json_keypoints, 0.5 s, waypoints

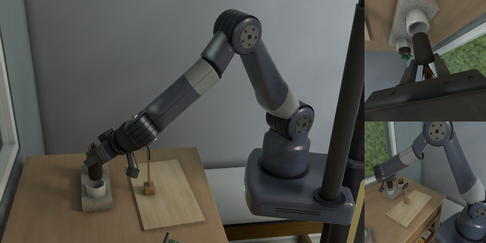R 595 232 1007, 68 -34 -65, 44 90 0, 41. Camera 221 1263 1682, 11 -88 -46, -99 -14 2
{"arm": {"points": [513.2, 272.5, 1085.1, 581.7, 204.7, 1007.4, 608.4, 259.3, 1007.1]}}

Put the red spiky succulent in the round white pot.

{"arm": {"points": [515.7, 273.2, 1076.9, 584.5, 206.8, 998.7, 610.1, 259.8, 998.3]}}
